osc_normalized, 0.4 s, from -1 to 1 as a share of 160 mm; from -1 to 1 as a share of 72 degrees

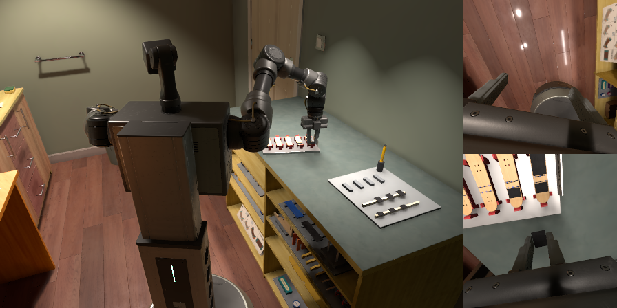R 482 -513 934, -1 0 -100, 20 -98 0, 24. L 550 313 734, 0 0 -100, 0 -100 0, 110. Camera -863 -307 1650, 85 11 -51, 11 -99 -4

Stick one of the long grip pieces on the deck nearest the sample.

[0.512, 0.233, -0.063, 0.001, -0.006, -0.041, 0.60, 0.000, 0.000, 0.000, 0.000, 0.000, 0.000, -1.00]
